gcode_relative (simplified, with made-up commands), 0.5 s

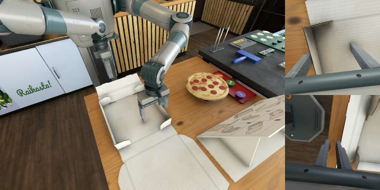R 361 -20 100, 3 1 -100, 100 -5 3, 20. L 679 74 16, 1 2 -100, -4 -100 -2, 101. Base. Camera 1011 -139 571, -63 30 -72, 49 87 -6

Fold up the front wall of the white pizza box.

T1 G91 G1 X-2.0 Y-9.3 Z-28.1
T2 G91 G1 X0.0 Y0.0 Z0.0 A0.0 B0.0 C0.0 S101.4
